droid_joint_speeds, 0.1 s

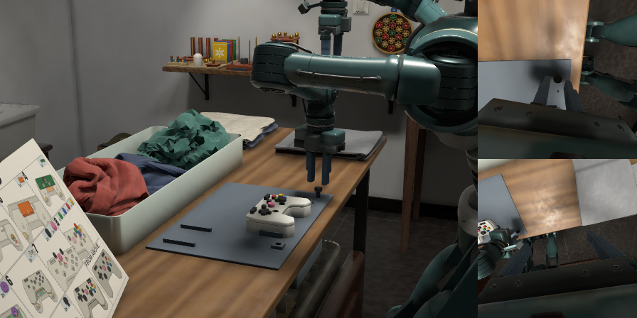R joints 122 60 -97 114 -67 103 -125, 378 -261 1130, 0 0 -100, 0 -100 0, 110. L joints 94 7 -109 105 89 -72 -7, 345 -36 885, 0 0 -100, -97 25 0, 28. Torso joints 401. Base. Camera -34 1413 1381, 36 -89 -29, -93 -37 -1

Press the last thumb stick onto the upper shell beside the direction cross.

[0.00, 0.01, 0.00, 0.00, 0.00, 0.00, -0.01, 0.00, 0.00, -0.05, 0.00, -0.04, 0.03, -0.04, -0.04, 0.75, 0.000, 0.000, 0.000, 0.00]
